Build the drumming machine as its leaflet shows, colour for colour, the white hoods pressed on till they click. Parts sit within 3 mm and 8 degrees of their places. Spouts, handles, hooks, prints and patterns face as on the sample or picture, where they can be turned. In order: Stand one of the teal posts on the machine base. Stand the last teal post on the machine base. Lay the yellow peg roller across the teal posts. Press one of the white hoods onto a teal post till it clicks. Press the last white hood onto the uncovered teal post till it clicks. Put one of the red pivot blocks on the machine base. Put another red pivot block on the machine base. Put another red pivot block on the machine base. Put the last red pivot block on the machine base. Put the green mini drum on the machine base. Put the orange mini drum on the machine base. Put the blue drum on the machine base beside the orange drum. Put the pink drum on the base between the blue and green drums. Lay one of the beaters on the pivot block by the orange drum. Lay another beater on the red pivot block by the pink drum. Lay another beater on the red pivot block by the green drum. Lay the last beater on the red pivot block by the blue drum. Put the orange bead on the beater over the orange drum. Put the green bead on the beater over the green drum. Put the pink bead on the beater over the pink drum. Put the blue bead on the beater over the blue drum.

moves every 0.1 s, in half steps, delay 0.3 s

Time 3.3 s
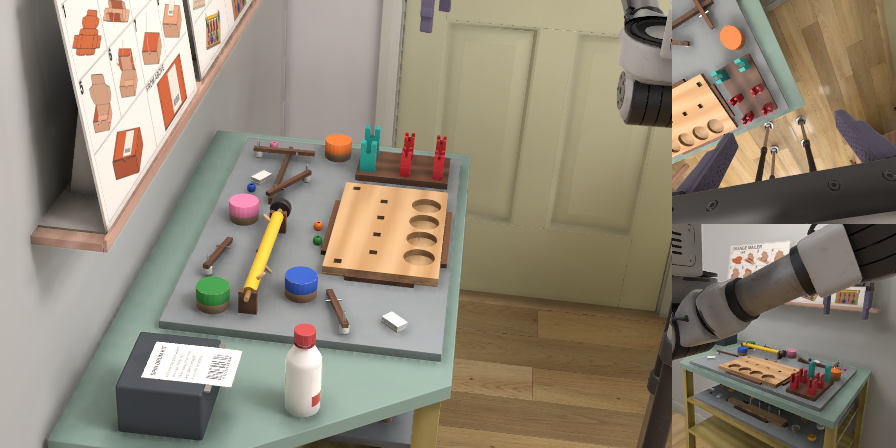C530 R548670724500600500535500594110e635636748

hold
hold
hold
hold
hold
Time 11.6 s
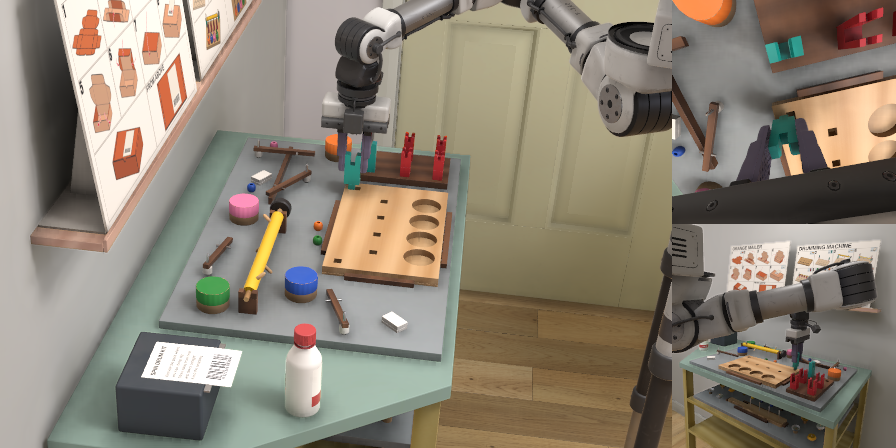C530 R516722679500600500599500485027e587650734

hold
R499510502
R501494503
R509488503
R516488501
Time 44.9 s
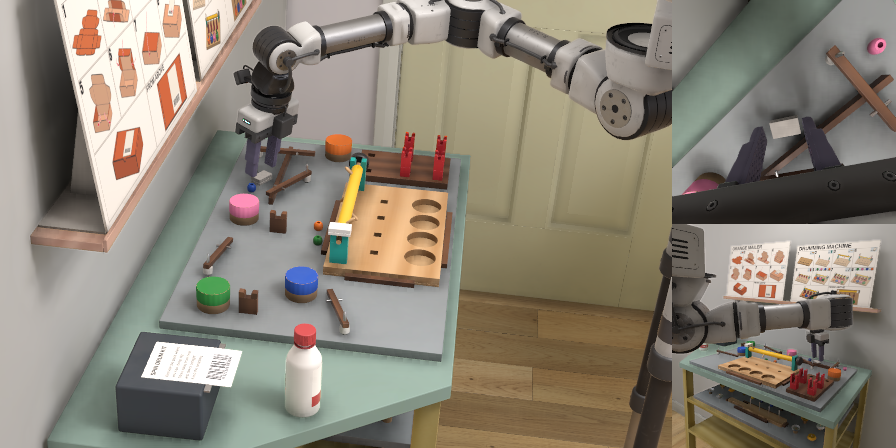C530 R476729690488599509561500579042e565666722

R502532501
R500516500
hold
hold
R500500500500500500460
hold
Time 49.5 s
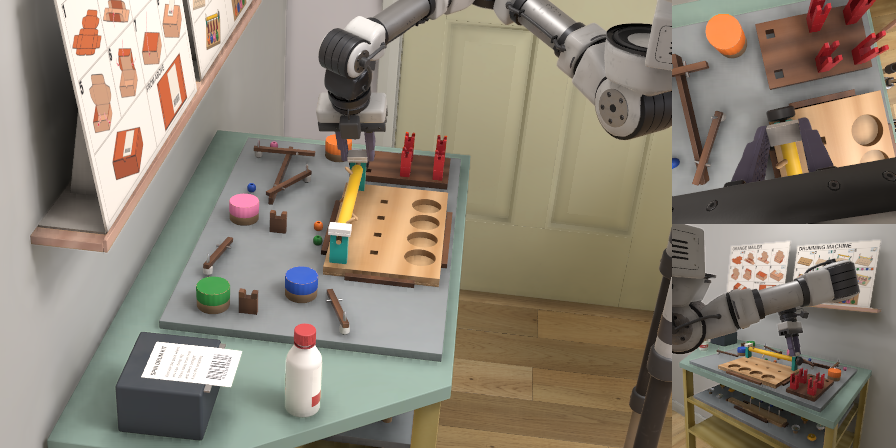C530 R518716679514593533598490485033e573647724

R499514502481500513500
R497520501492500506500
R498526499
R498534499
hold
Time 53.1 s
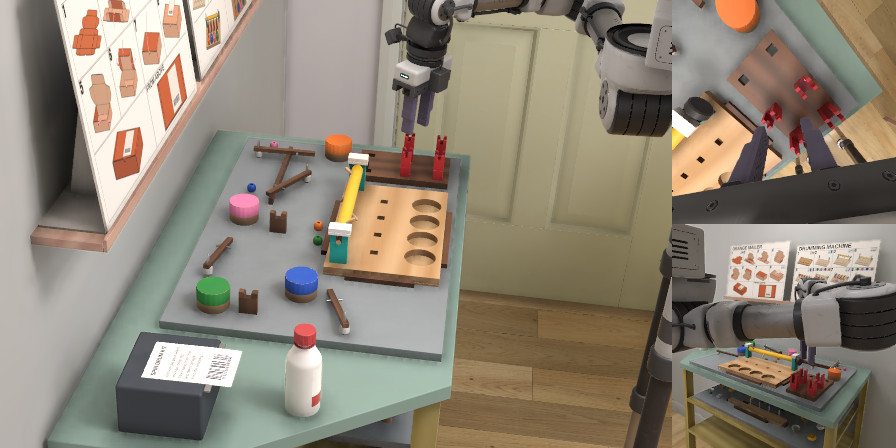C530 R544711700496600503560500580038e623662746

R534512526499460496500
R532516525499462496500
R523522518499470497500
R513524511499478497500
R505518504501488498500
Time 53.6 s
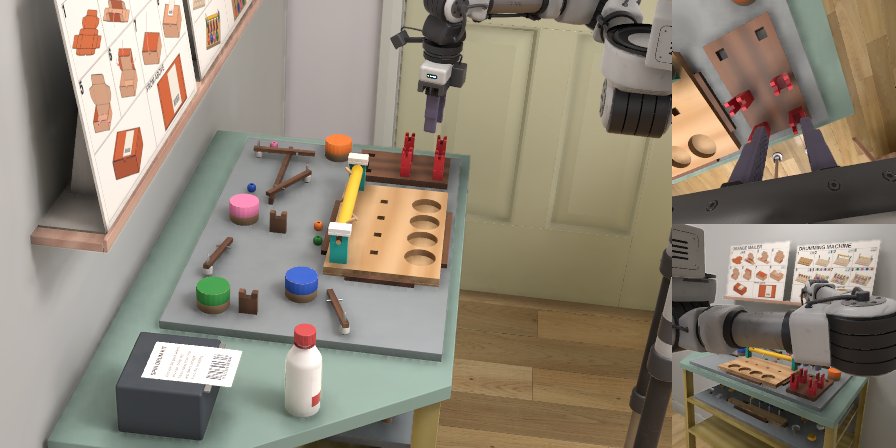C530 R553713706498600501530500595038e634667746

hold
hold
R500498500500500500500
hold
R500514500
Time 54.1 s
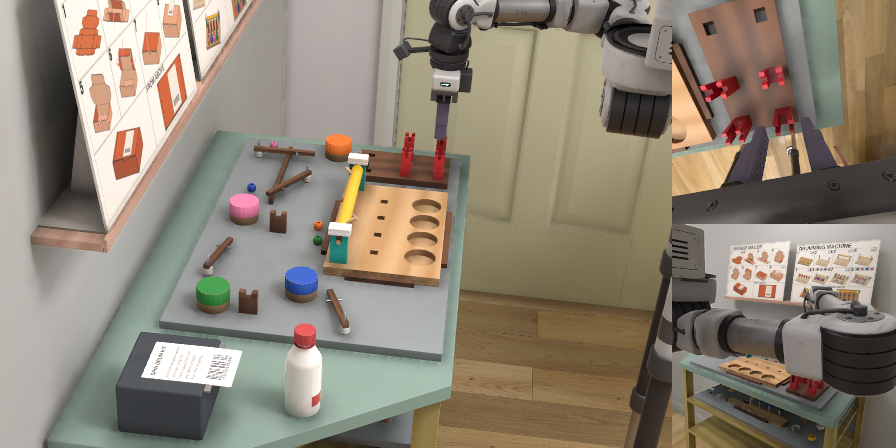C530 R556717709500600500513500599038e638670746

R502540501
R502558501498502499500
R502556501
R500540500
R500522500
R500510500
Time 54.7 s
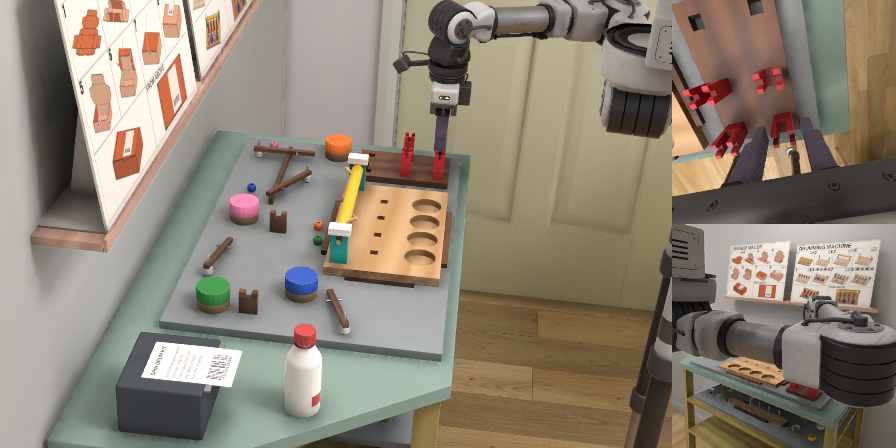C530 R556725709500600499514501599038e639674746

hold
hold
R500500500500500500463
hold
hold
hold
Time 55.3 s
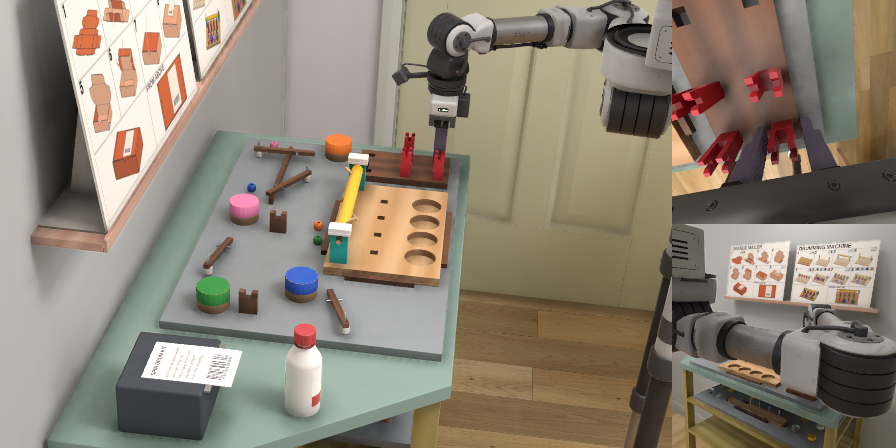C530 R556729709500600499514501599038e640677746

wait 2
R500496500
R500486500
R500470500
R497442495
R494422487
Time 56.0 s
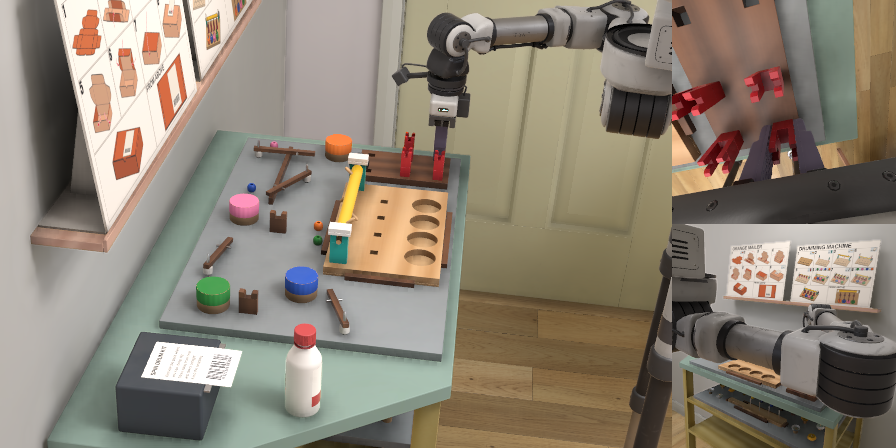C530 R556729709500600499514501599023e640677746

R481420462
R468436437
R456460416
R450482408
R450500403499498502500
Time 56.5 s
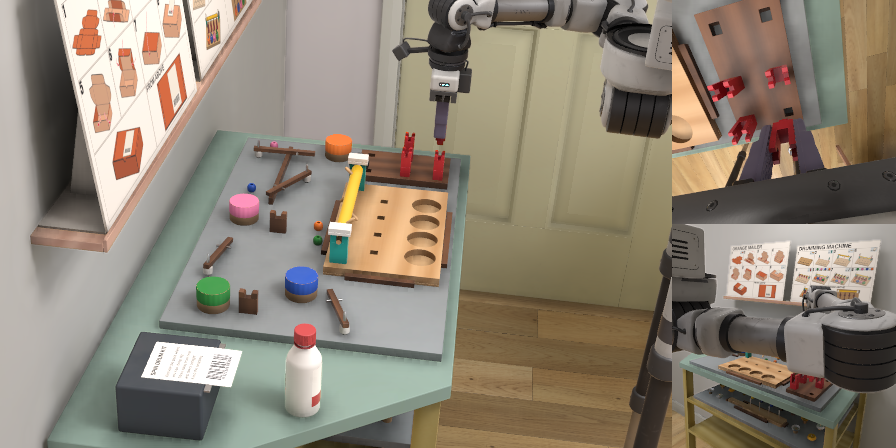C530 R555715706500600499514501599023e636669746

R450510403
R450516403
R449520405e388498469
R449524405e393506467
R451528406
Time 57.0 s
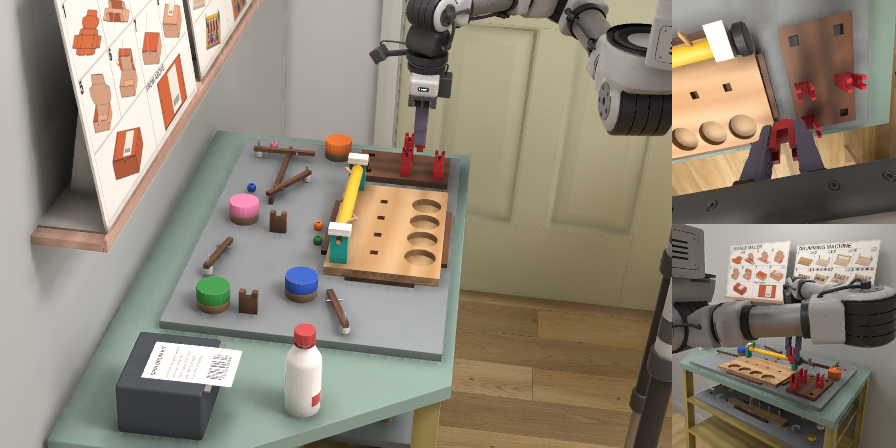C530 R543710684500600500513500599023e610662745

R455536414
R461544426
R474544451
R487536477
R496520494
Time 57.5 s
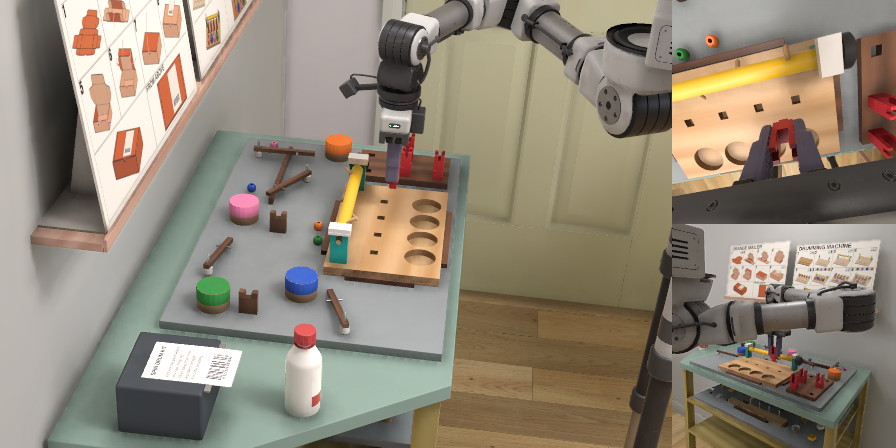C530 R531717660500600500513500599023e583662735

hold
hold
hold
R502504501
R504508501
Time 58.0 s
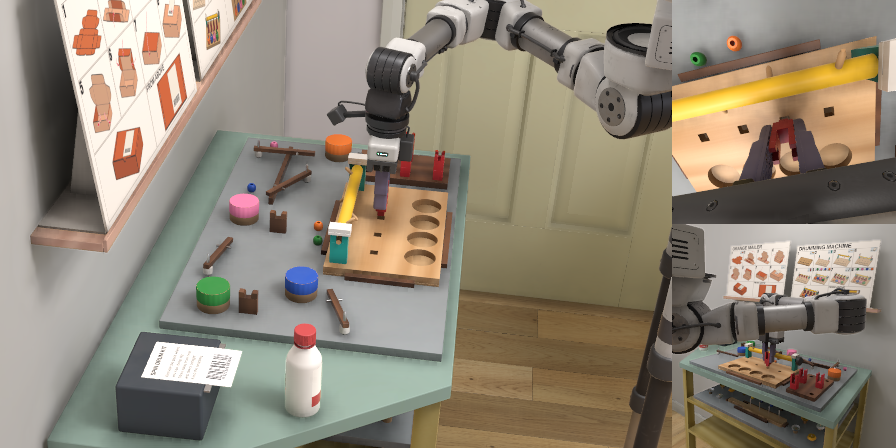C530 R528724654500600500513501599023e576665731

R502514501
R500516500
R500518500
R503520499
R502522501
R502524501
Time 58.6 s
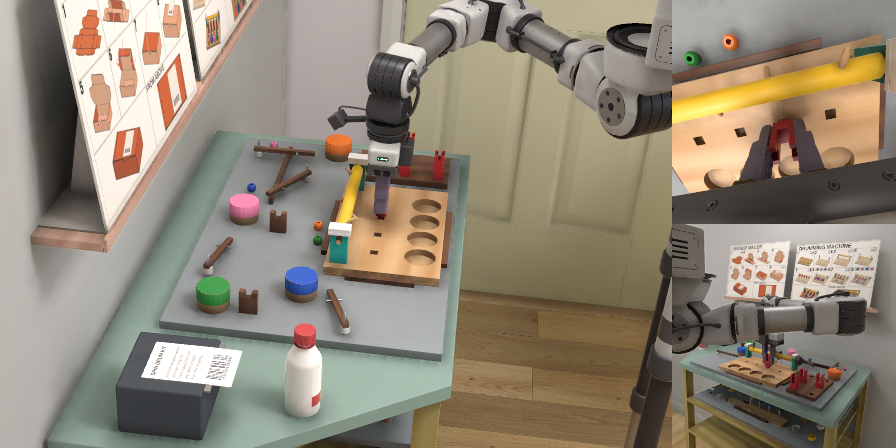C530 R528727654499600500513501599023e576666731

R502526501
R500532500
hold
R503534499
R502532501
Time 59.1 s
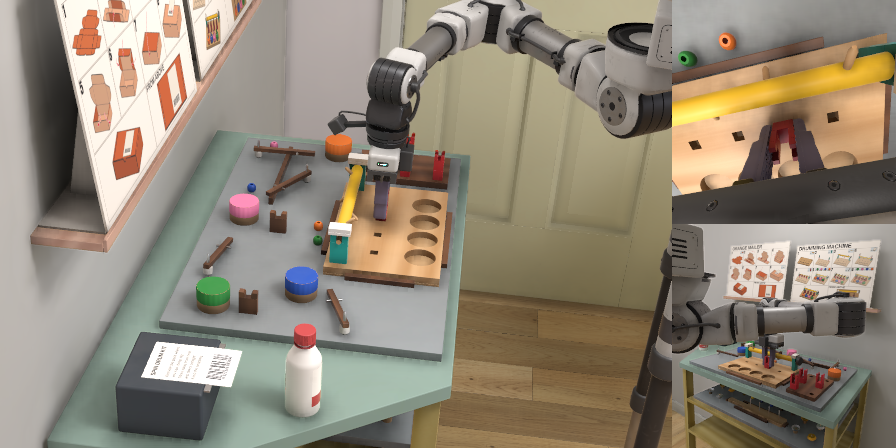C530 R528729654499600500513500599023e576667731

hold
hold
R503516499
R503504499501500498515
R503500499
hold
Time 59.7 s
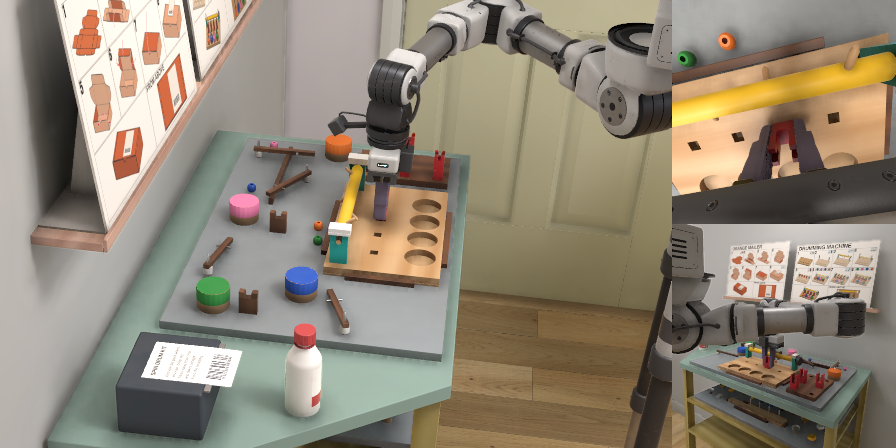C530 R528729654499600500513500599023e576667731

hold
R500496500
R499478502
R499454502
R501430503
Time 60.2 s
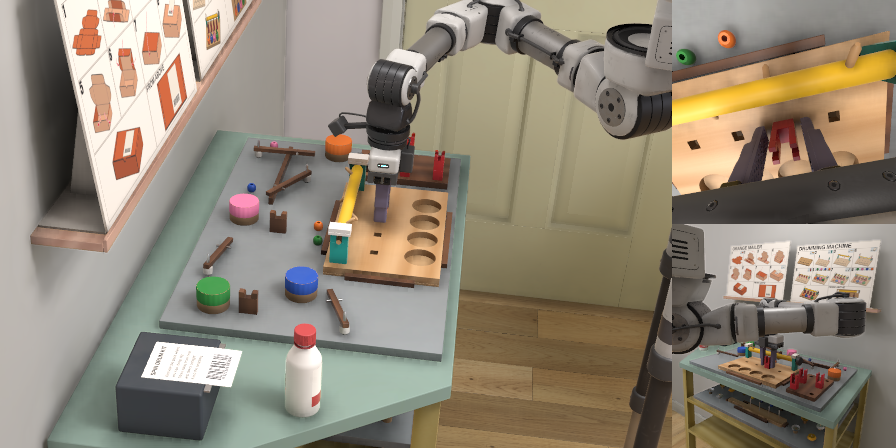C530 R528729654499600500513500599038e576667731

R503422509
R510436541
R517460575
R525480603
R528490612
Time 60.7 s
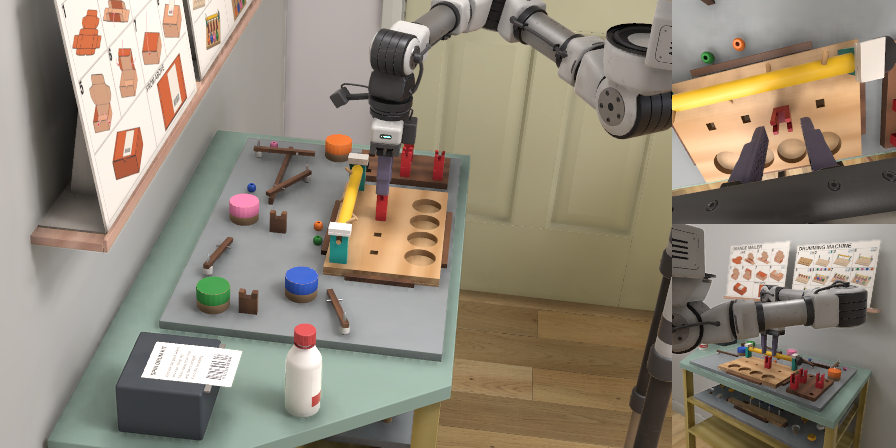C530 R529715655499600500513500599038e577661731

R529498615
R529500615
R527504616
R527506616501500498500
R526512612
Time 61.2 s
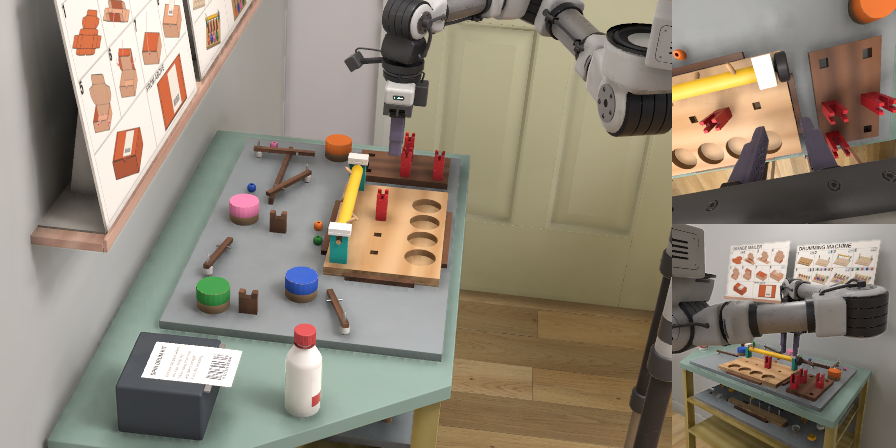C530 R535711681499600500513500599038e599661742

R526520601
R519526571
R508528539
R503520511500500500500
hold
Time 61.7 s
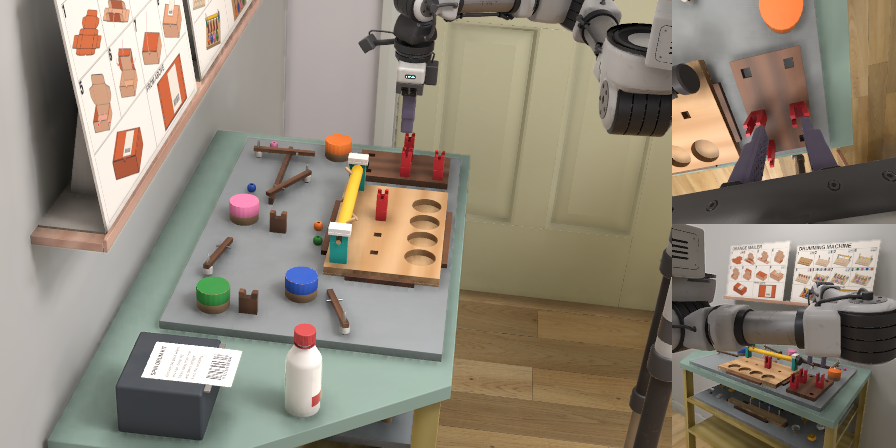C530 R541714708500600499513501599038e621666746

hold
R500500500
hold
R500514500500502500500
R502540501500504500500
R502556501500504500500
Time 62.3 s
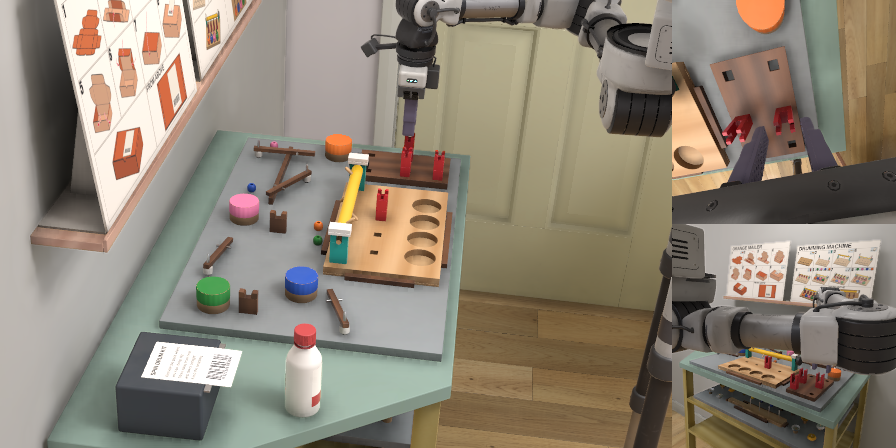C530 R542717711500600499513501599038e625669747

R502556501
R500540500
R500524500
hold
R500504500
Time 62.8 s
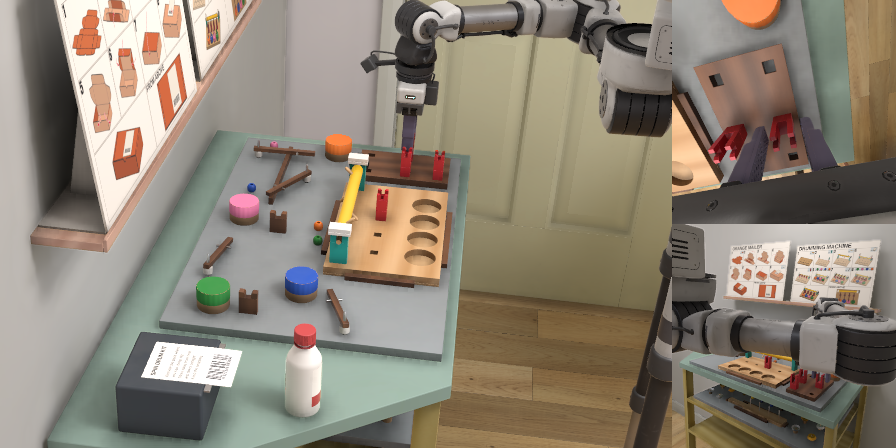C530 R542726711500600499515501599038e626673747

hold
R500500500500500500462
hold
hold
hold
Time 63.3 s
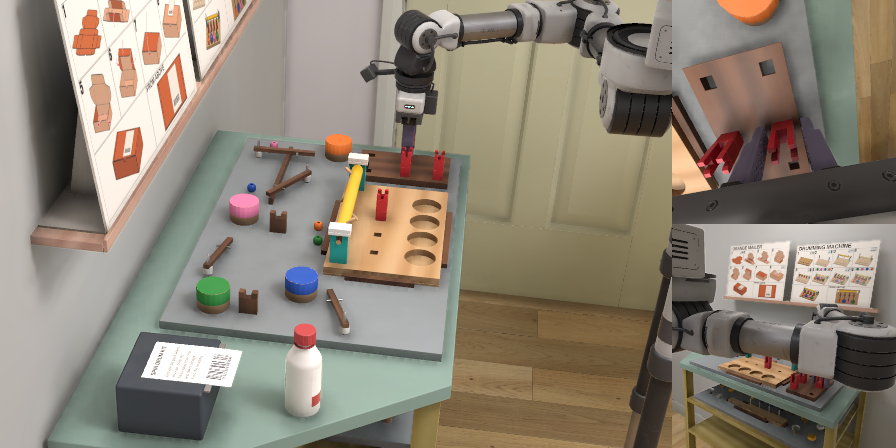C530 R542729711500600499515501599038e626675747

hold
hold
R500492500
R500476500
R499450496
R497422489e492466499
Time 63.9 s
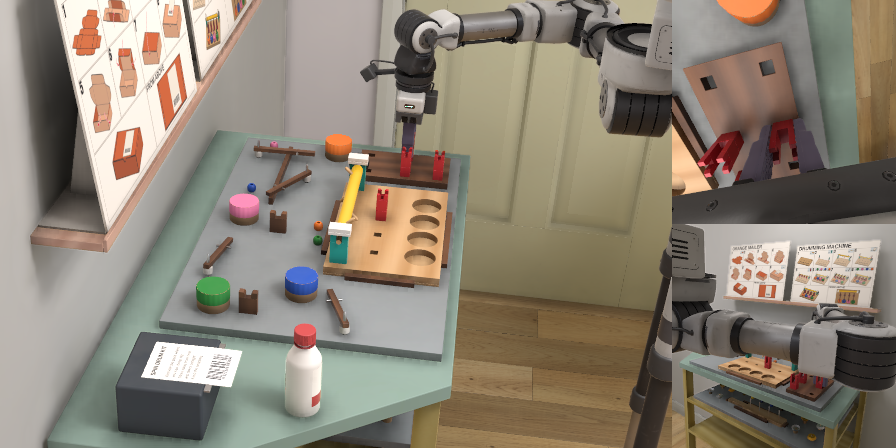C530 R542729711500600499515501599023e626674747

R492414468e473460498
R483428437e451466496
R473456409500498500500e429470493
R468490393
R465512388
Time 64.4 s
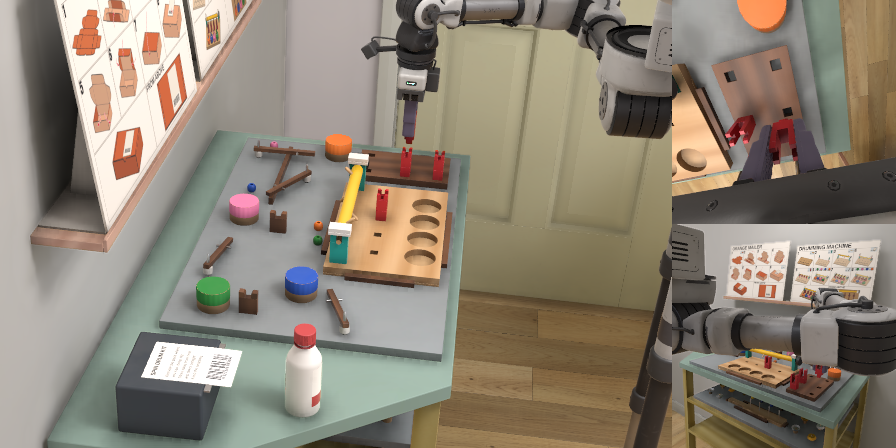C530 R541716709500600499516501599023e624668747

R467526388
R469536395500498500500
R471548404
R478552425
R487548458
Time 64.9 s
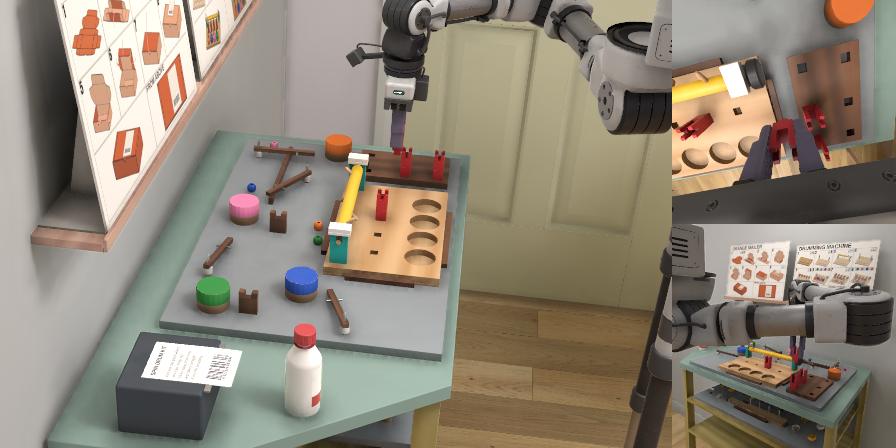C530 R534713683500600500515500599023e602663743

R495534484
hold
hold
hold
hold
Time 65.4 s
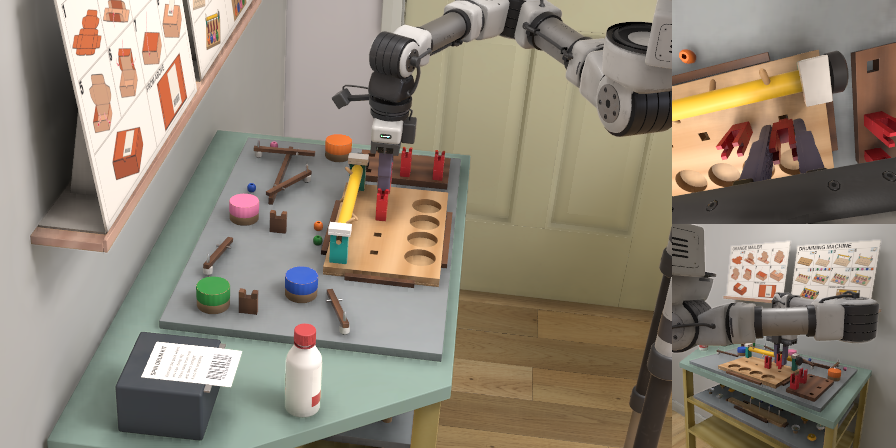C530 R530724668500600500514500599023e588667738

hold
R500504500
R500508500
R500514500
R500516500
R500518500
R500520500
